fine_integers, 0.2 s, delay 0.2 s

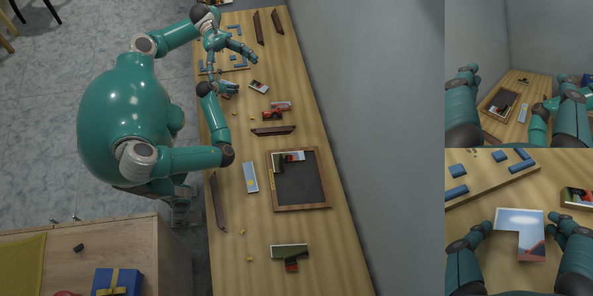R 375 274 28, 40 60 -70, 87 -49 8, 94, tips 0 -55 146, 12 56 147, -12 55 147. L 389 -26 471, 34 -93 -15, -94 -34 -6, 126, tips 0 75 145, 12 -74 147, -12 -74 147. Base. Camera 335 -720 1228, -1 48 -87, 99 -11 -7
37454,27436,2784,-22433,-13577,-10060,9356,0,-5518,14606,1151,5552,14677,-1152,5544,14691,38872,-2561,47103,15698,-11627,14105,12610,0,7514,14544,1152,-7408,14653,-1151,-7408,14653,0,0,0

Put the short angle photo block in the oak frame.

37491,27432,2628,-22436,-13568,-10063,8239,0,-4922,14565,1152,4822,14652,-1152,5226,14682,38871,-2555,47105,15672,-11646,14114,12610,0,7515,14543,1151,-7410,14652,-1152,-7410,14652,21,10,1
